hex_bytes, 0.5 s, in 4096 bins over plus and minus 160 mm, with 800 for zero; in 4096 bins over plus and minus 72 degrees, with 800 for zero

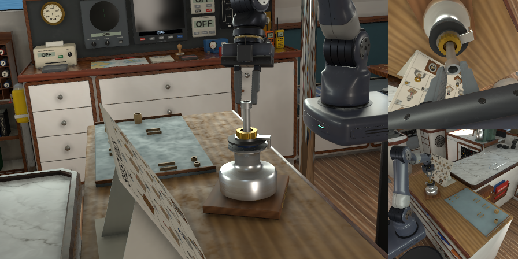R 101 269 1053, -9 95 -31, 96 0 -28, 25. Base. Camera 1368, -2 30 95, 100 6 0

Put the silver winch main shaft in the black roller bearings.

8BD7FCA22800800800FFF800800800
